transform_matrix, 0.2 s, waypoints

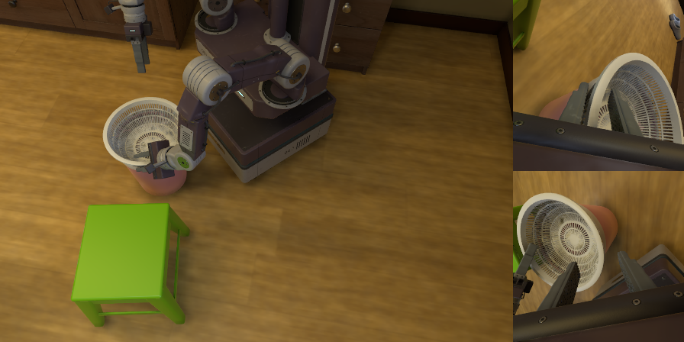R 349 -181 434, 21 32 -92, -52 -76 -38, 58. L 521 54 296, 43 -65 -63, -34 -76 55, 32. Camera 609 800 1405, -30 -40 -87, -82 58 1
right matrix: 0.829 -0.519 0.211 0.349 -0.560 -0.764 0.320 -0.181 -0.005 -0.383 -0.924 0.434; gripper: 0.058
left matrix: 0.836 -0.343 0.429 0.521 0.021 -0.760 -0.649 0.054 0.549 0.551 -0.628 0.296; gripper: 0.032

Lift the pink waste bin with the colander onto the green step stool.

right matrix: 0.834 -0.513 0.204 0.351 -0.552 -0.772 0.314 -0.177 -0.003 -0.375 -0.927 0.426
left matrix: 0.837 -0.341 0.429 0.508 0.024 -0.760 -0.650 0.076 0.547 0.554 -0.627 0.314; gripper: 0.058
